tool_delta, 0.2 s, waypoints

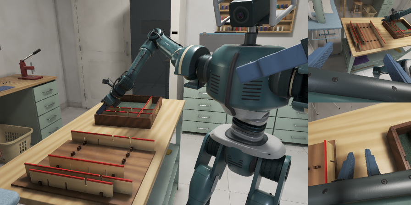R -273 396 1055, -67 73 14, 22 2 97, 24. L 153 50 315, -68 46 57, 64 0 77, 110. Base. Camera 523, 0 31 95, 100 0 0

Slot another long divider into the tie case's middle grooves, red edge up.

R501440507500502501500 L500500500 B500500500
